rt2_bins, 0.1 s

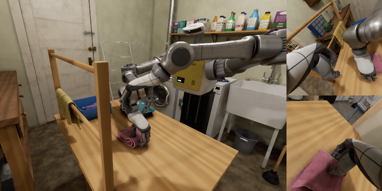R 654 95 821, 4 -20 -98, -18 96 -21, 36, tips 14 24 134, 25 76 135, 6 77 135, -11 77 132. L 738 174 1034, 5 -6 -100, -64 77 -8, 34, tips 14 -25 134, 25 -76 135, 6 -76 136, -12 -77 131. Base. Camera 1026 521 1252, -63 -69 -34, -75 66 4

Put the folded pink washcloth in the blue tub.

0 128 128 128 124 126 128 179 129 131 128 128 125 128 128 126 128 128 125 128 128 128 128 128 128 128 171 128 128 128 128 128 128 128 128 128 128 128 128 128 128 128
